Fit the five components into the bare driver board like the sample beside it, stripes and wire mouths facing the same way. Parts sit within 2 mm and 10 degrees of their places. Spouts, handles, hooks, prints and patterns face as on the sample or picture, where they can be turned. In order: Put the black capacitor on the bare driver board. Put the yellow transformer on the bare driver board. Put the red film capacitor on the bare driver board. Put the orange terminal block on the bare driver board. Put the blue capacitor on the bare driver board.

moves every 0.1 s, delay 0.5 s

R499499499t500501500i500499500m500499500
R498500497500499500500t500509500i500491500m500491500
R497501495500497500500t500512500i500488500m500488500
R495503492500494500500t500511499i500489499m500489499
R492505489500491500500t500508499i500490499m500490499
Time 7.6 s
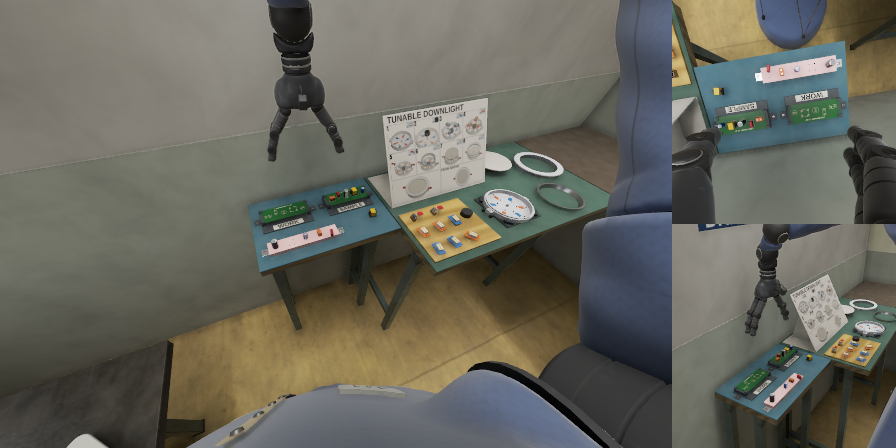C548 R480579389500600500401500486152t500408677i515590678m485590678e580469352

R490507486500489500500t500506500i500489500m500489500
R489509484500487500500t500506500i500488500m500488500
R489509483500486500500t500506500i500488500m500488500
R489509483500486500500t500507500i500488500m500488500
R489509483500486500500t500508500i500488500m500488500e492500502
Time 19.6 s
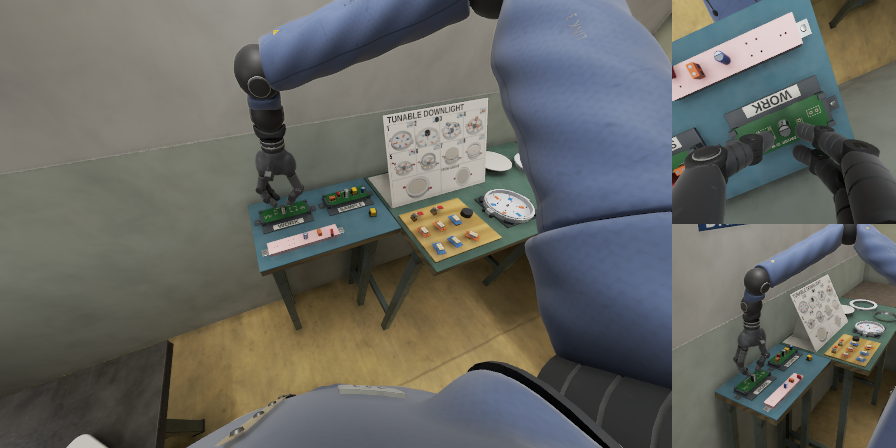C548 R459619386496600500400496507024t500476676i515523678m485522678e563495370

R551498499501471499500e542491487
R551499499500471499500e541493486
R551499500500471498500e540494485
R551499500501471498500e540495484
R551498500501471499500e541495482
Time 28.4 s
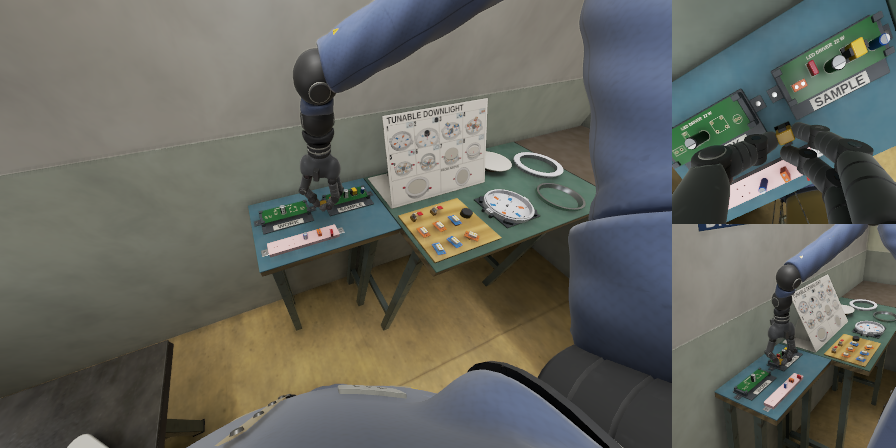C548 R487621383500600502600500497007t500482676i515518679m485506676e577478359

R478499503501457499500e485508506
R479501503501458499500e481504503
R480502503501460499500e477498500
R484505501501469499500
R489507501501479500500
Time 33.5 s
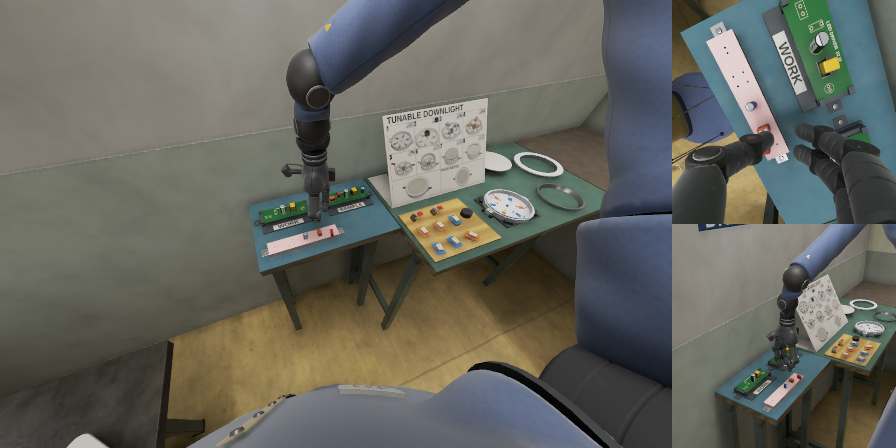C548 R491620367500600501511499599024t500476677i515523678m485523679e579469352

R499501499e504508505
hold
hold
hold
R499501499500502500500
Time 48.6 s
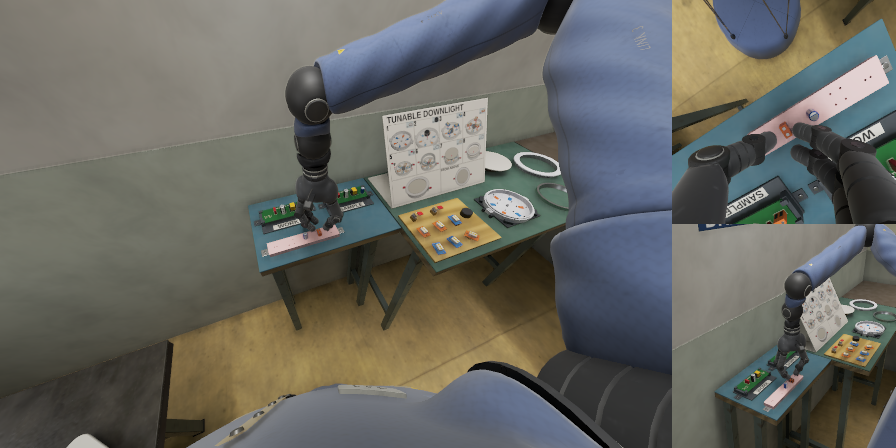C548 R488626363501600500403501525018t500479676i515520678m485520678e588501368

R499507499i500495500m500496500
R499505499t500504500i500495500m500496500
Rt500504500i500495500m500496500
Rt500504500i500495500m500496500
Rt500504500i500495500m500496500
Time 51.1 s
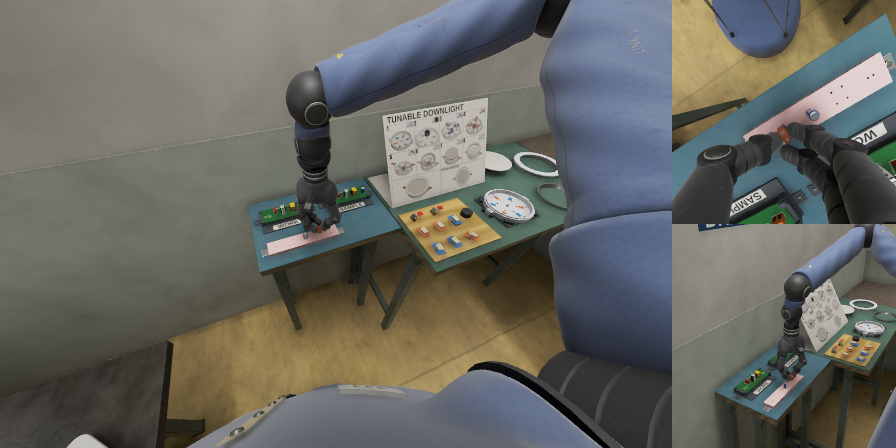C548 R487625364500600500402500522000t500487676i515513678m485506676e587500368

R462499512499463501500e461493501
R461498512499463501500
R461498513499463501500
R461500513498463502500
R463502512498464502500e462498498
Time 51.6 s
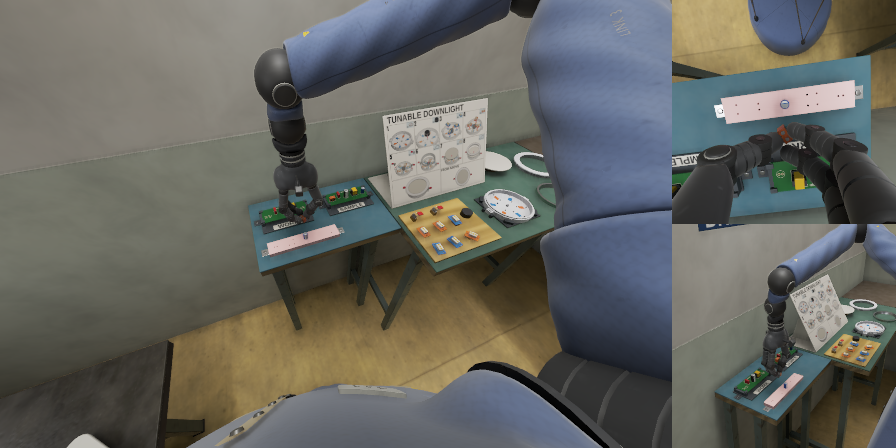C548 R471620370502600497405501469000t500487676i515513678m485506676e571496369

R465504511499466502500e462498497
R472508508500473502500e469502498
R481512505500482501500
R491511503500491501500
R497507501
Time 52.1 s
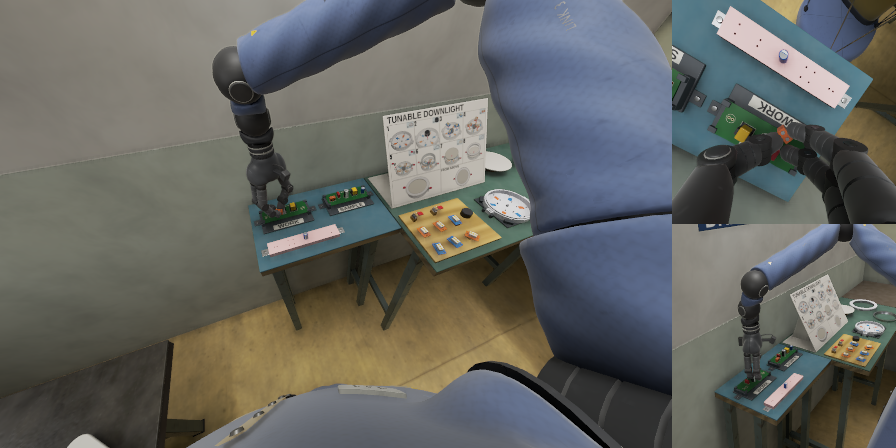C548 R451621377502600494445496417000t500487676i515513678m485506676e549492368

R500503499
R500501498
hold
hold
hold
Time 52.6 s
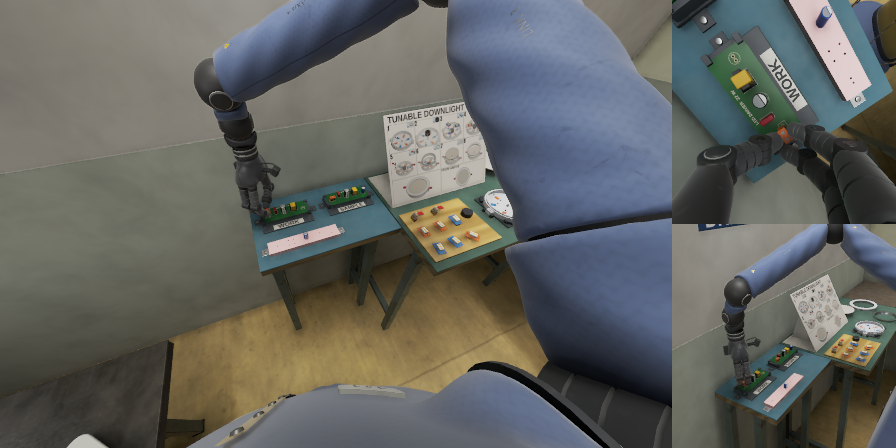C548 R443626380502600494471495404000t500487676i515513678m485506676e539494368

R499500498501500500500
R499501497503501500500
R499501497
R500501498
R500502499
R499503499500499500500
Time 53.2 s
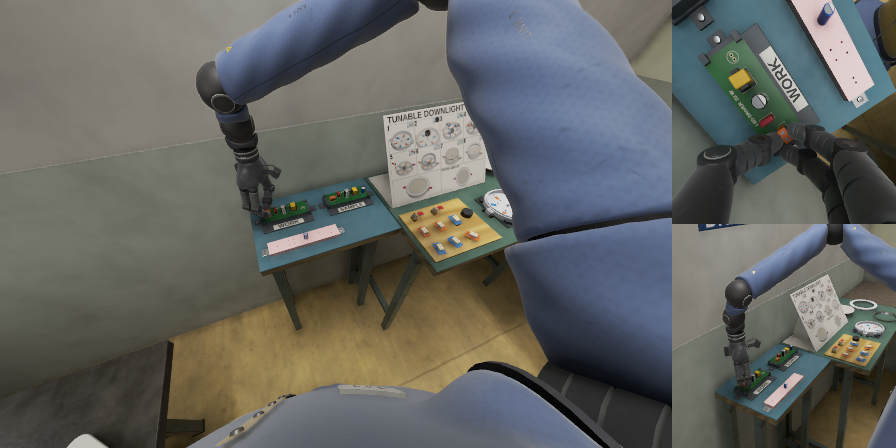C548 R443626380502600494471495404000t500487676i515513678m485506676e539494368

R499502499500496500500
R499502498500494500500
hold
R499500499500498500500
hold
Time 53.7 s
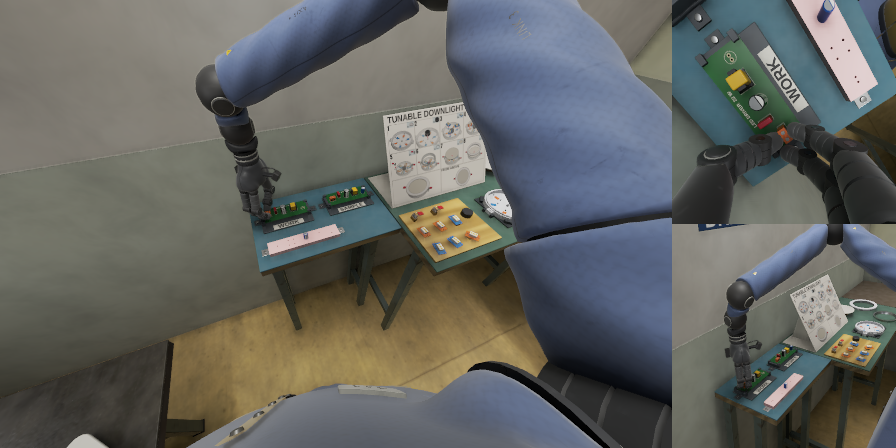C548 R443628380502600497470497405000t500487676i515513678m485506676e539495369

hold
Rt500503499i500493497
R499499499t500501500i500498499
Rt500499500i500501500m500501500
Rt500498500i500502500m500503500
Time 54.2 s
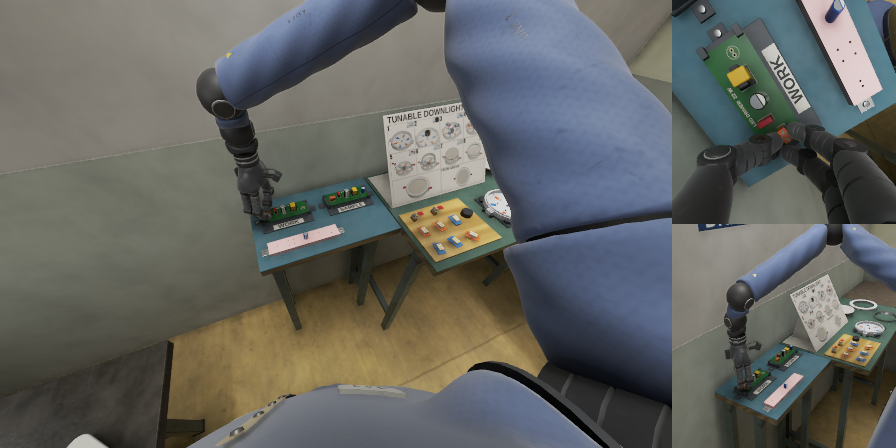C548 R443629380502600496476497403000t500488675i515513678m485506676e539495368

Rt500496500i500503500m500504500
R500499499t500495500i500504500m500505500
Rt500492501i500505500m500509502
Rt500492501i500503500m500508502
Rt500493502m500507502
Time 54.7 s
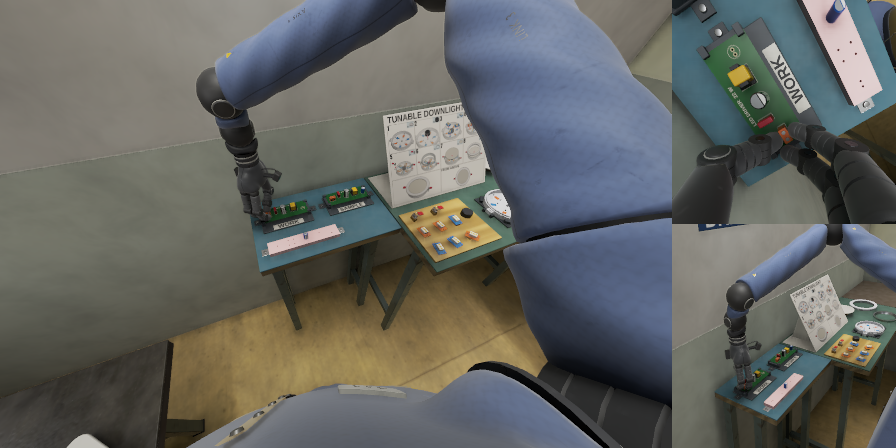C548 R443629380502600496476497403001t500487676i515515679m485507676e539495368

Rt500494501
hold
Rt500496501
R499498499m500501500
R499492499t500498501
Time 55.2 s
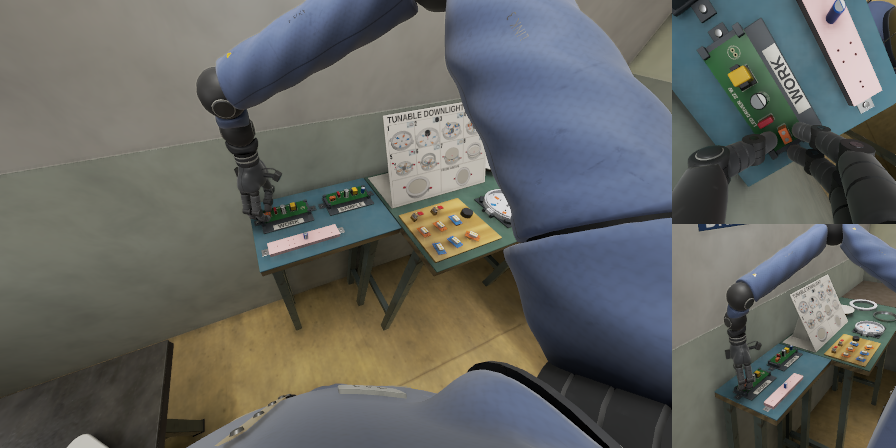C548 R443628380502600496476497403017t500479676i515519679m485517677e539495368

R500485498500499500500t500500501
R504483495500493500500t500504500
R509487492500486501500t500503499i500501499m500501500e508485494
R517493488500474501500
R523496483501464501500i500501500
R527499480501459501500
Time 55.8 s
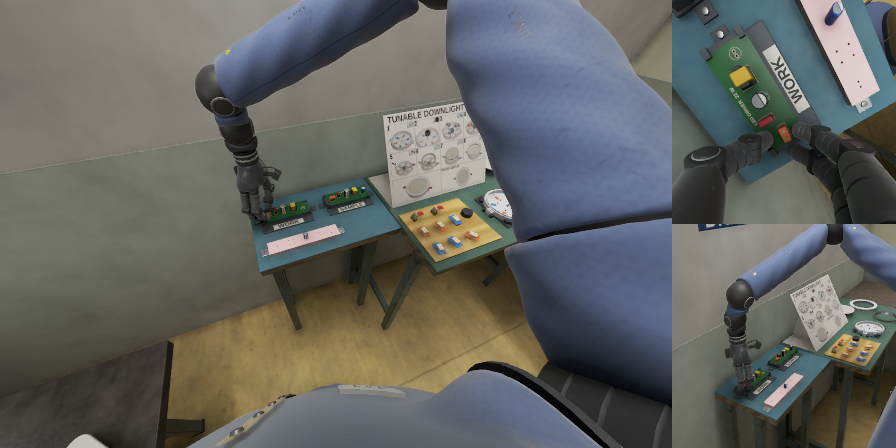C548 R443626379502600496477497403022t500475677i515519679m485519678e540493367

R528499480500457501500e520482491
R528499480500456501500e520482490
R528499479500456501500e519483490
R528498479500456501500e519484490
R528499479500456500500e520485491
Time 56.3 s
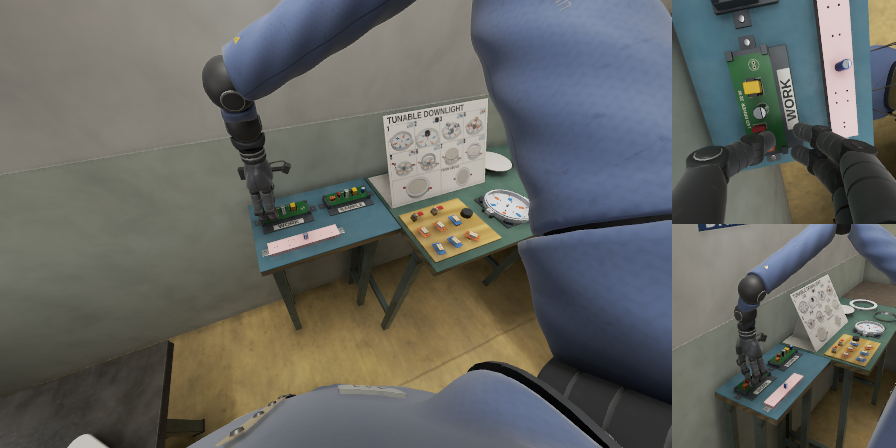C548 R453622373502600499527498404020t500478676i515520678m485520678e547484364

R528500480501457500500e518487491
R526501481501460500500e517489492
R519502485500469500500e512493494
R513503490500479499500
R506503495500490500500
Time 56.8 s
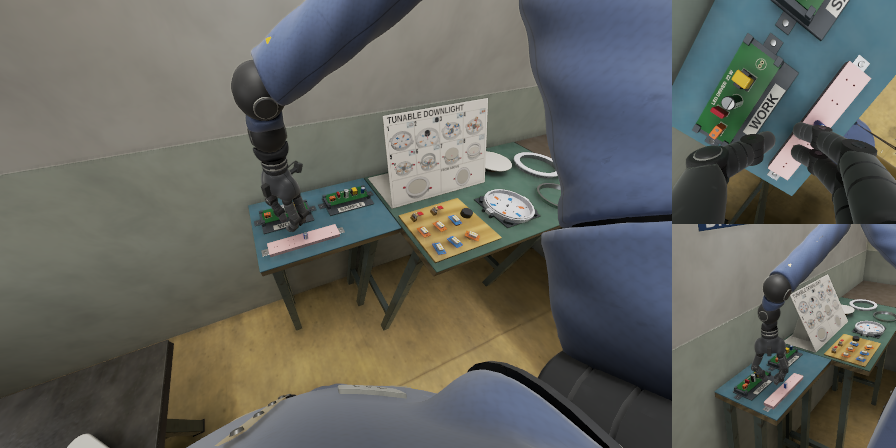C548 R467622362500600500588500453020t500478676i515521678m485520678e557473358

R501502498500497500500
hold
hold
hold
R499502499500497500500
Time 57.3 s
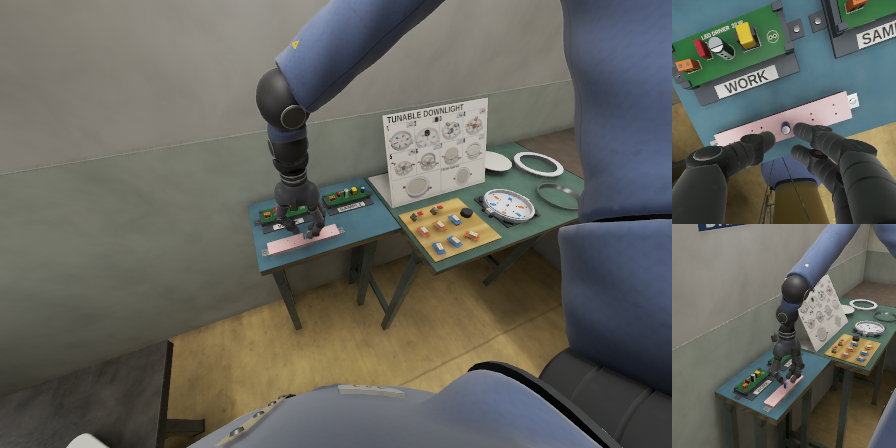C548 R477624356500600501600500500020t500478676i515521678m485520678e562469355

R499507499500495500500
R499510500500496500500
R499510500500498500500t500503500i500496500m500496500
R500508499t500504500i500495500m500495500
R500506498t500504500i500495500m500495500
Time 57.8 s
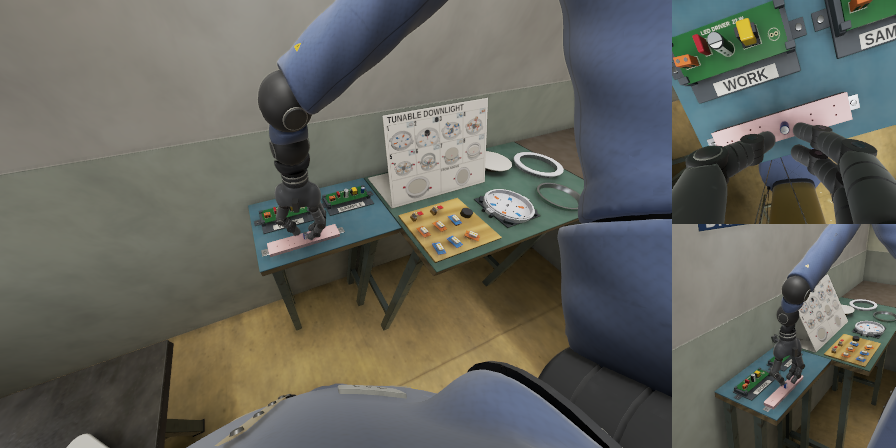C548 R477625356500600501600500502020t500478676i515521678m485520678e562470355

Rt500504500i500495500m500495500
Rt500504500i500495500m500495500
Rt500504500i500494500m500495500
Rt500499500i500499499m500495500
Rt500499500i500500499m500495500
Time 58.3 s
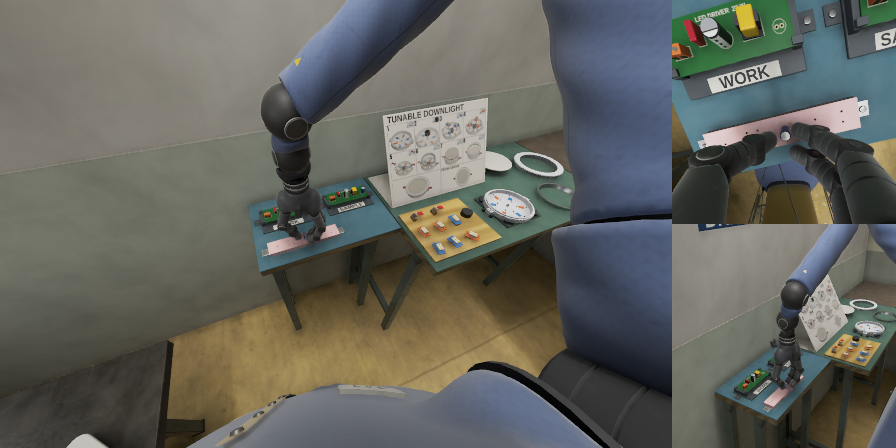C548 R477630356500600501600500506012t500481676i515516678m485516678e561473358

Rt500503499i500496498m500499499
Rt500507497i500494498m500498498
Rt500509497i500492498m500497498
hold
Rt500506498i500491497
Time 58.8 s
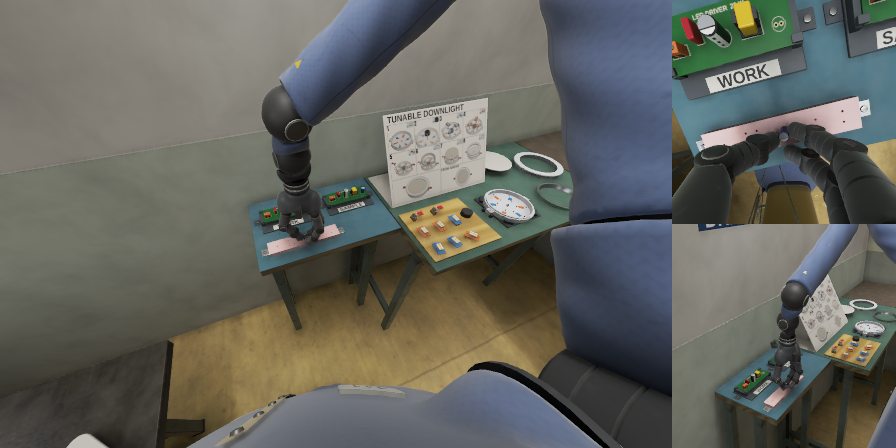C548 R477630356500600501600500506006t500483677i515514678m485509678e561474358

hold
Ri500490496
hold
R499497499
R499494499
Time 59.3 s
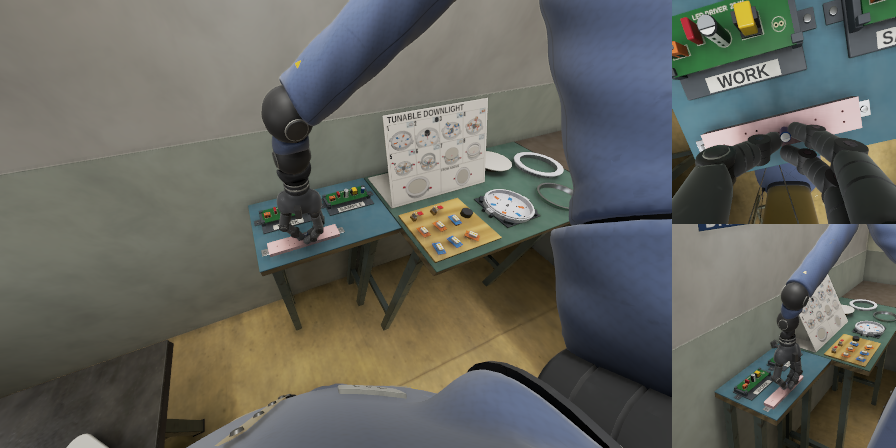C548 R477630356500600501600500506001t500487676i515514679m485506676e561474358

R499489499
R499485500500499500500
R499485504500493500500e502490493
R498488510501486500500t500503499i500492497m500501500
R497493519501477500500t500501500i500493498m500503501
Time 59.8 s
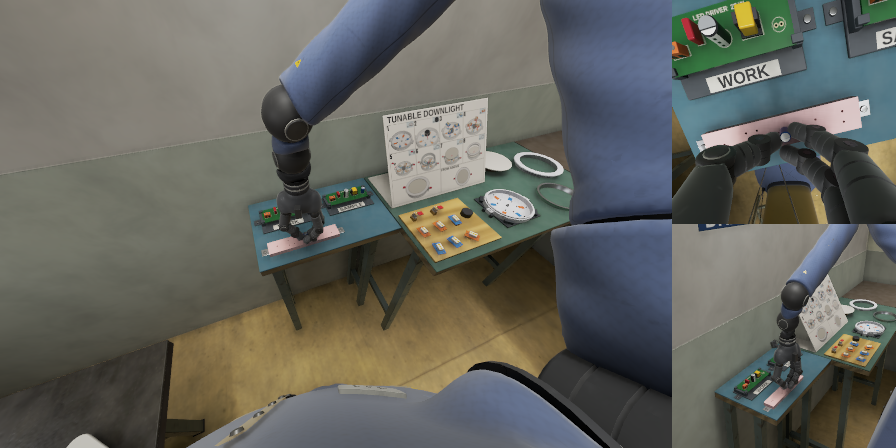C548 R477629356500600501600500506001t500487676i515514679m485505676e561473357

R496497526502468500500
R496499531502462499500t500503499m500501500e493497498
R496499532502461499500t500504498i500493497e490495496
R495498532503460499500t500505498i500492497m500499500e490496497
R496498532503460500500t500506498m500498500
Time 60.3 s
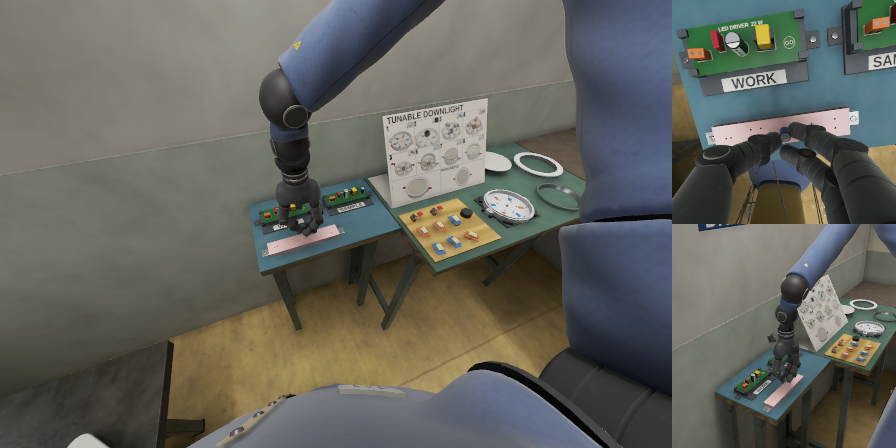C548 R476624361500600502597500525001t500486676i515514679m485506676e562469354

R497499531503461499500i500491496m500498499e504512509
R496500529503464499500e513525518
R497502522502472499500e509522516
R498503514502481499500t500506498
R498502506501490499500
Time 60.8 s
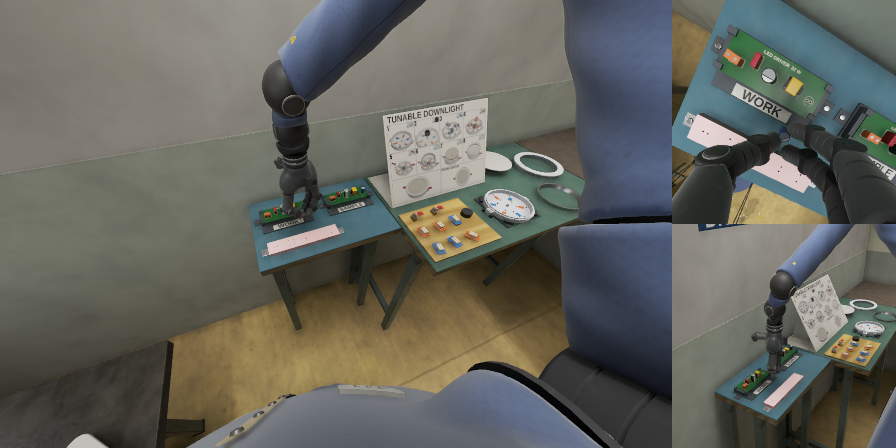C548 R475623378499600504557497582002t500486676i515513679m485507677e558466352

R498501501t500505498i500491497m500500501
R499501499501500500500t500502499i500493497m500502501
Ri500493498m500503502
R500500499m500502501
Ri500494498
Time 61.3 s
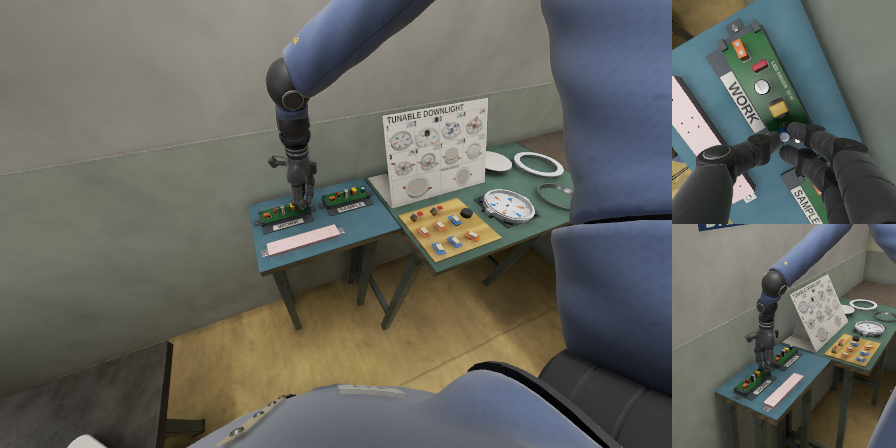C548 R474625388498600506516494599001t500486676i515513679m485505675e560473357

hold
hold
R499499501497492499500
R499500502494485498500
R499502501495489498500
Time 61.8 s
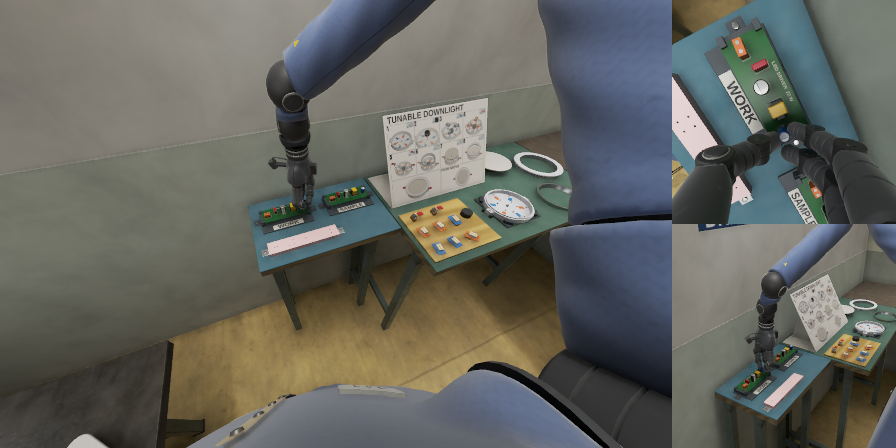C548 R474626388498600507516494599002t500485676i515513679m485507677e560473357

R499502500t500504499i500493498
R499502499t500503499i500494498
R499503499500499500500
R499503499500492500500e493500500
R499503500500487500500e482487491
R499501499501490500500
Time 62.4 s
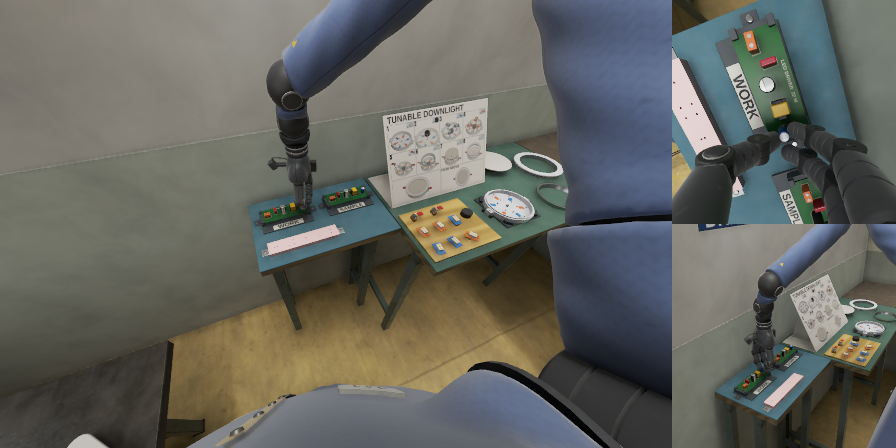C548 R474627389500600501502499600002t500485676i515513679m485507677e558474358

hold
R500499499
Rt500504499
Rt500503499i500495498
Rt500501500i500498500
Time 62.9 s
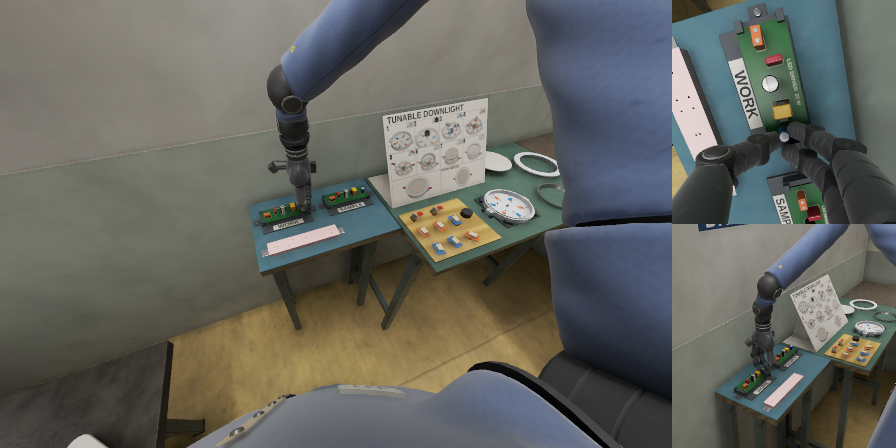C548 R473629389500600500490500600002t500485676i515513679m485507677e552471355

Rt500499500i500501500m500501500
Rt500498500i500502500m500503500
Rt500496500i500503500m500504500
Rt500496500i500504500m500505500
Rt500494500i500507500m500510501
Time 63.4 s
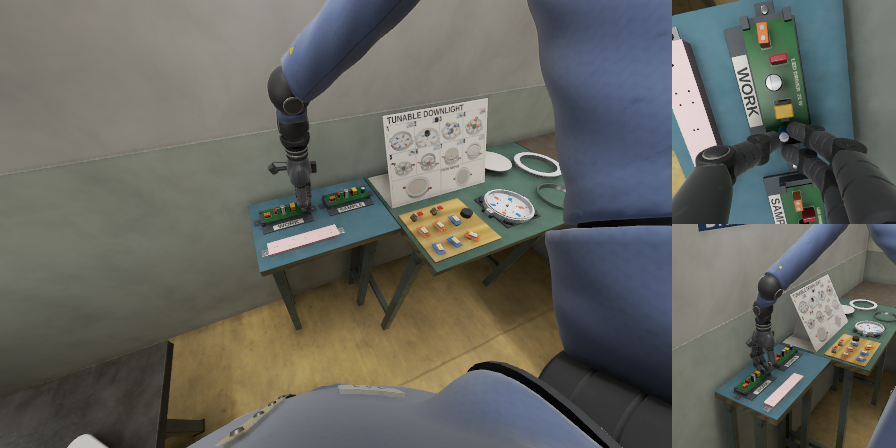C548 R474628389500600501489499599003t500485677i515513679m485507677e553471356

Rt500497500i500505499
hold
Rm500503500
hold
R500498499
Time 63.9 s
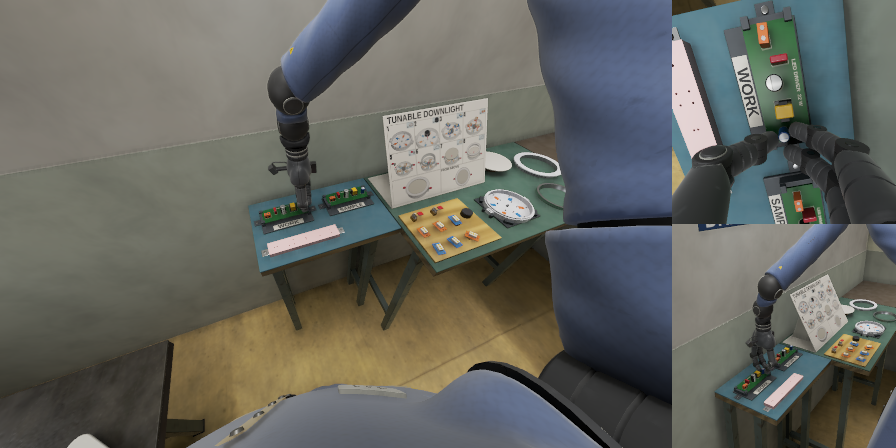C548 R474629389500600501489499599011t500480677i515517679m485512677e553471356

R500497499
R499492499i500499500
R499485499e499493494
R499476498e501486489
R499470497e503484487
R500469496
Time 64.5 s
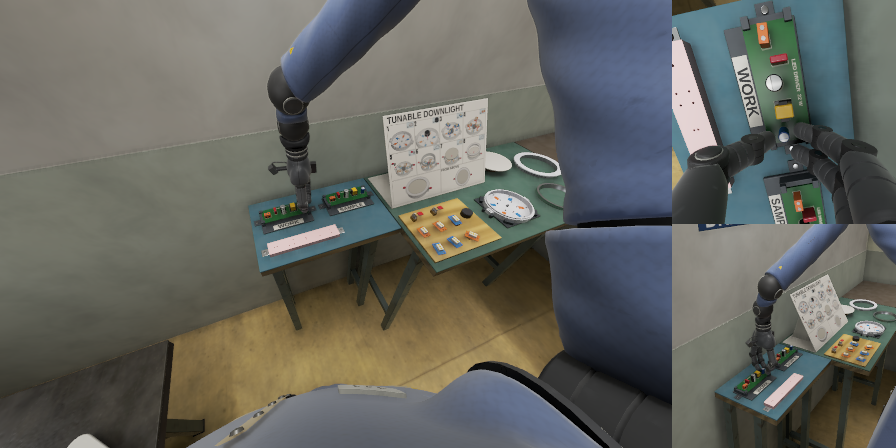C548 R474628389500600501489499599020t500478677i515521678m485520678e553470355

R501473495
R501480495
R501487494
R501493495499500499500
R500496496
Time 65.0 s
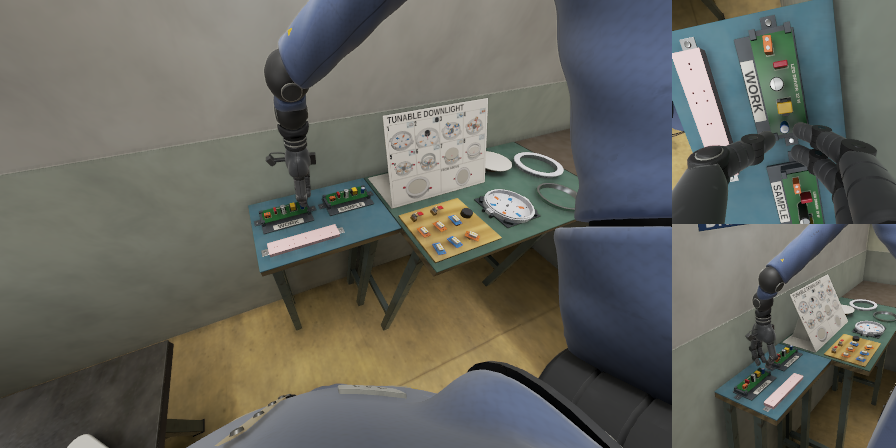C548 R474618389500600501489499599020t500478677i515520678m485520678e555463349

hold
hold
hold
hold
hold
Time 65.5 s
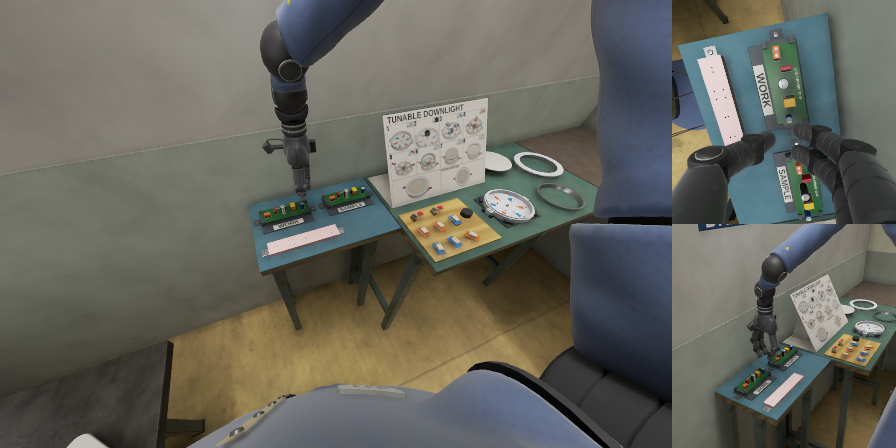C548 R475610387500600500489500599020t500478677i515520678m485520678e557459346

hold
hold
hold
hold
hold
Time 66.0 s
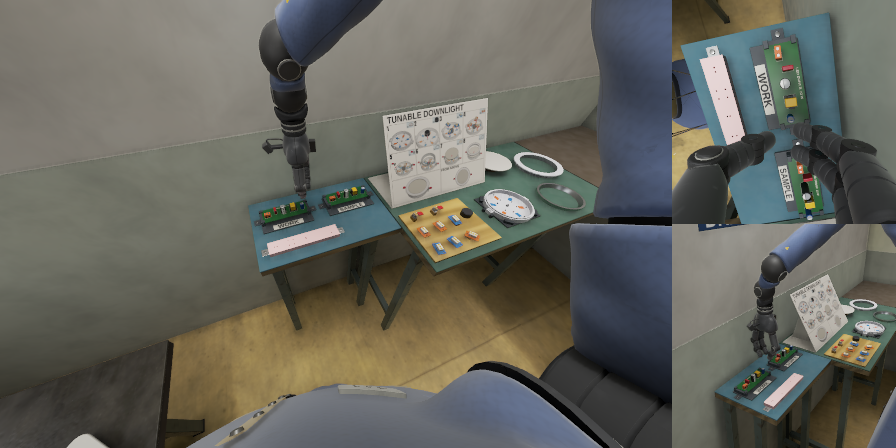C548 R475610386500600500489500599020t500478677i515520678m485520678e557459346

hold
hold
hold
hold
hold
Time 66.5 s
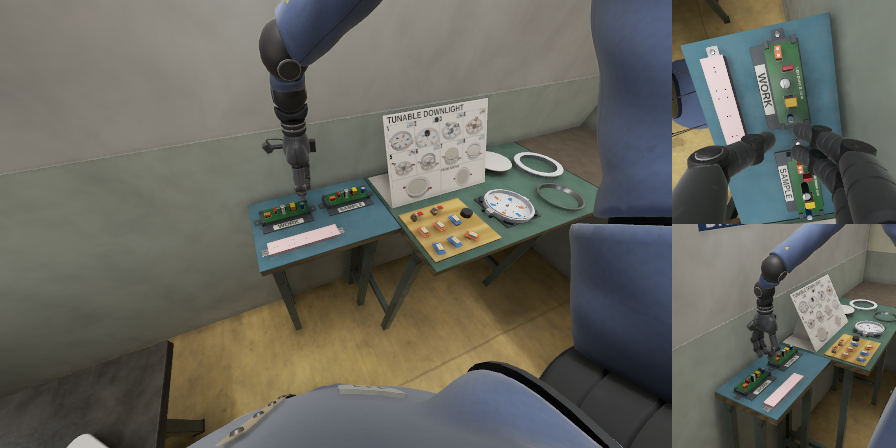C548 R475610386500600500489500599020t500478677i515520678m485520678e557459346

done
